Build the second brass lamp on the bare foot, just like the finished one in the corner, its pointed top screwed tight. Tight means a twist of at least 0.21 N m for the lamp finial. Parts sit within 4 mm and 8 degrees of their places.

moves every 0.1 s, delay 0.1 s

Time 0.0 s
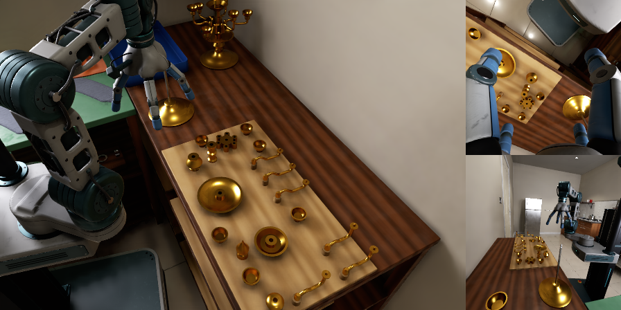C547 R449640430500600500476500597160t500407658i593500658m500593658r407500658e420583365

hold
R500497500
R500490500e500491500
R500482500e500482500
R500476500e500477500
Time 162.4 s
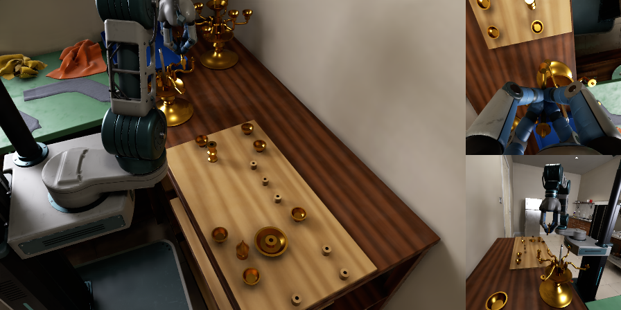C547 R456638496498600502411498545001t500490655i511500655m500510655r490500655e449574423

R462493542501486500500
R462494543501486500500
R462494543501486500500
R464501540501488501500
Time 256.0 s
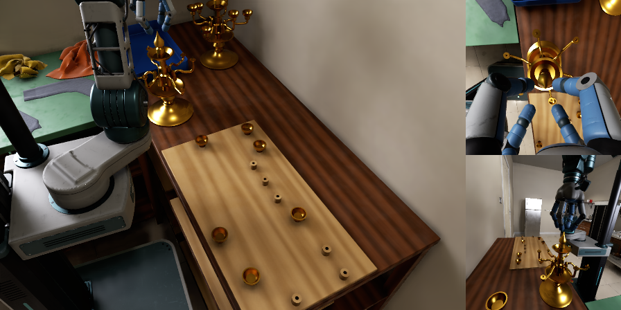C547 R440627507500600500593500462046t500468658i532500658m500533658r468500658e426571438

R496494492e475497493
R499494494e482499495
R500493493e488499496
R499491493e493499495
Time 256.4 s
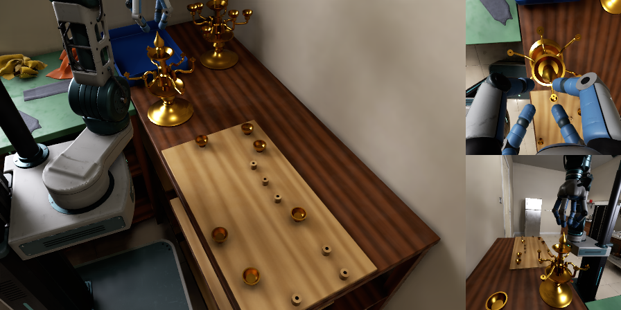C547 R438623504500600501593500462046t500468658i532500658m500533658r468500658e417570436

R498491493
R500494496
hold
hold
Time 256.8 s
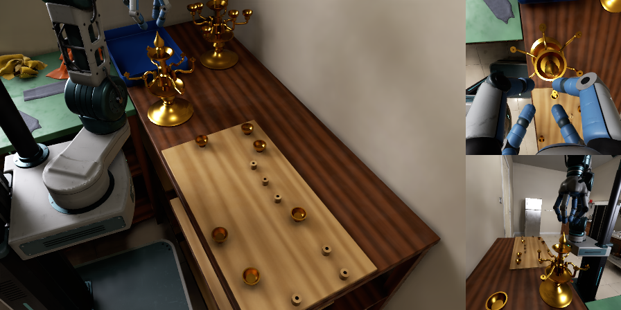C547 R438621502500600501593500462046t500468658i532500658m500533658r468500658e416569434

hold
hold
hold
R501500500
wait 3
R501500499
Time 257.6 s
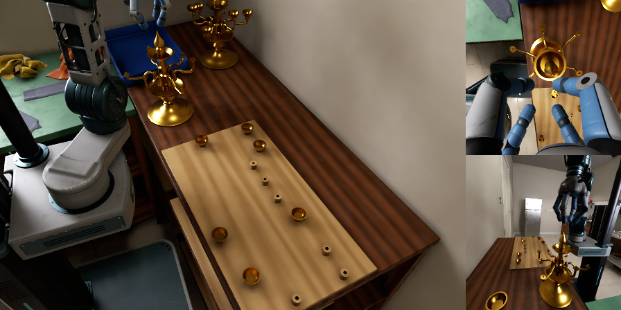C547 R438621502500600500593500462046t500468658i532500658m500533658r468500658e417569435

R505502499500501500500
R515505498500504500500
R527510495500507500500
R540515492500510500500
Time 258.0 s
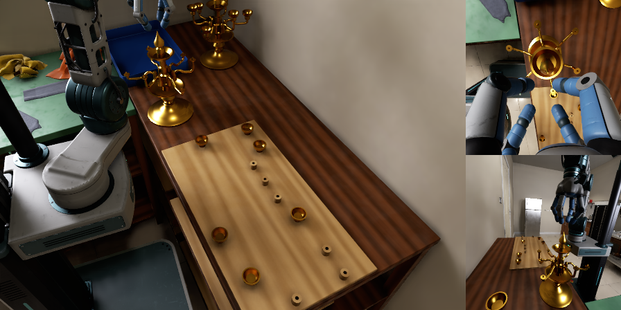C547 R444623501500600500590500457046t500468658i532500658m500533658r468500658e419570435

R552520486501513500500e522501496
R563525479501516500500e528501493
R572529469500519500500e531501491
R578532459500522500500e534501488
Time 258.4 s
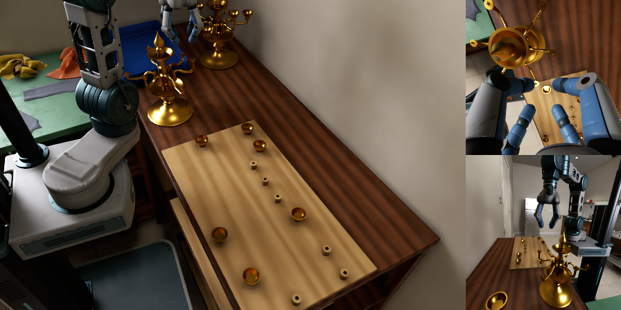C547 R470633493500600500578500438046t500468658i532500658m500533658r468500658e430570433

R581536447500523499500e536501483
R582539433501525499500e538501478
R577541420501526499500e538502473
R570543408500527500500r499500500e538502468
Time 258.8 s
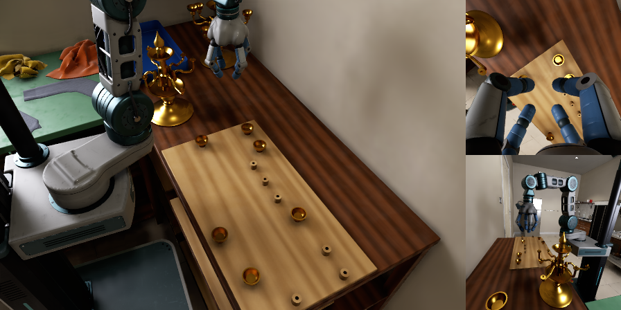C547 R504650466500600501551501414046t500468658i532500658m500533658r468500658e446571424

R561543399500528499500e537502462
R549543391500528499500e534502457
R534543387500527499500e530503453
R520541387500526499500e525503451
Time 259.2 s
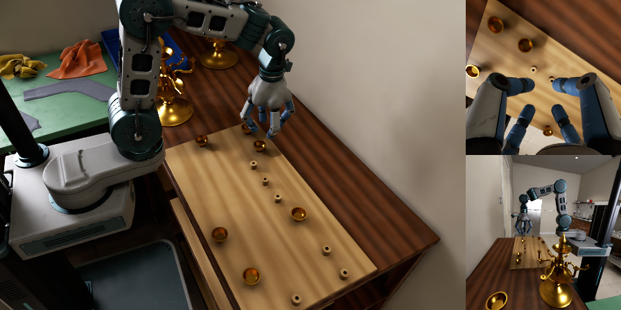C547 R525669421500600501513501401046t500468658i532500658m500533658r467500658e461572406

R507538390499525499500e519503449
R495535396499524499500e514503449
R485532405499523500500e509503451
R478528416499521500500e504503455
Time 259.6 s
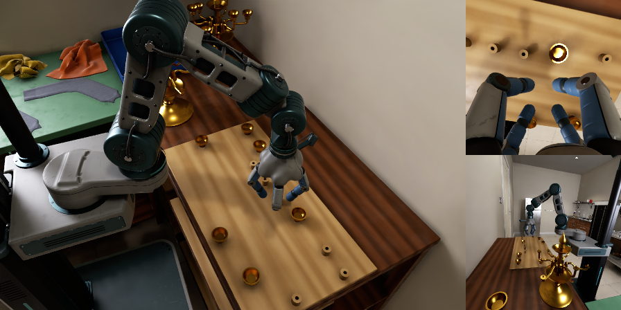C547 R524684377500600501477501403046t500468658i532500658m500533658r467500658e469573385

R475524428499519499500e500503459
R474520441499516499500e498502464
R475516453500513500500
R479512465500510500500
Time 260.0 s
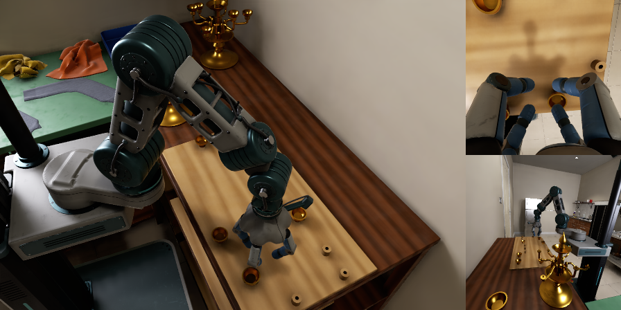C547 R512694349500600501453501412046t500468658i532500658m500533658r467500658e468574369

R485509477499507500500
R492504488
R497501496
hold
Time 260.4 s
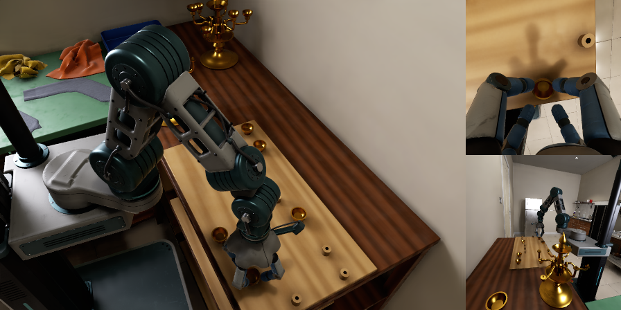C547 R509695344500600500449500414046t500468658i532500658m500533658r467500658e468575365

hold
R500501500t500499500e506496497
R500505500t500494500i506500500m500506500r494500500
R500511500
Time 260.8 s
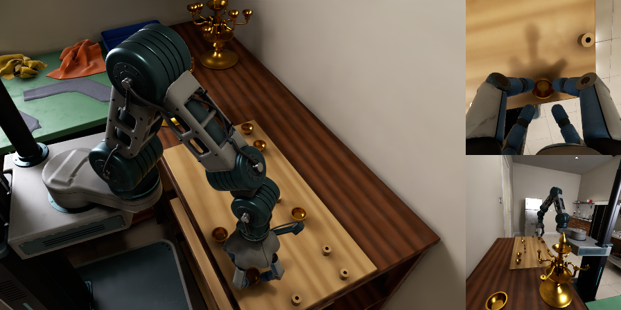C547 R509696344500600500449500414048t500466658i533500658m500534658r466500658e469574364

R500516500
R501517500500501500500r498500500
R501513500
R500509500
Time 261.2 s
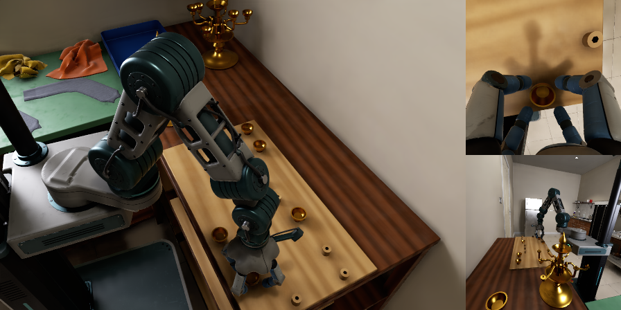C547 R509703344500600500448500414058t500462658i538500658m500539658r462500658e474577362

hold
hold
hold
Rt500506500i494500500m500494500r506500500
hold
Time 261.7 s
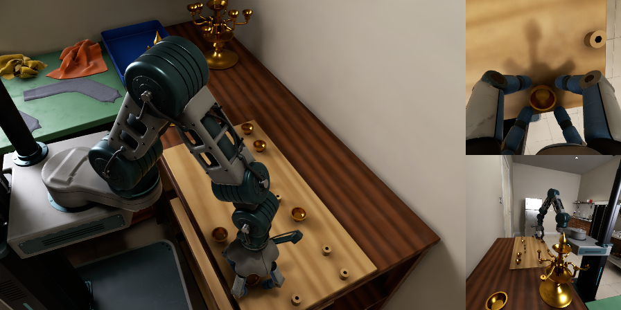C547 R509704344500600500448500414052t500465658i536500658m500536658r464500658e475577361

Rt500506500i494500500m500494500
Rt500506500i494500500m500494500r506500500
Rt500506500i494500500m500494500r506500500
Rt500506500i494500500m500494500r506500500
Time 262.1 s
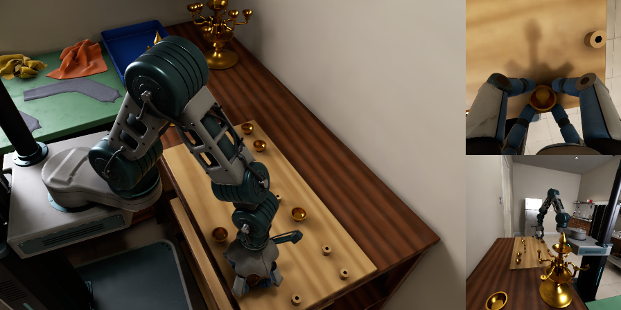C547 R509704344500600500449500414041t500471658i530500658m500531658r469500658e475577361

Rt500500499i494500499m500498499r501500499
Rt500513494i482500492m500481491r519500492
Rt500524487i466500480m500464479r535500480
Rt500526486i463500477m500461477r539500477
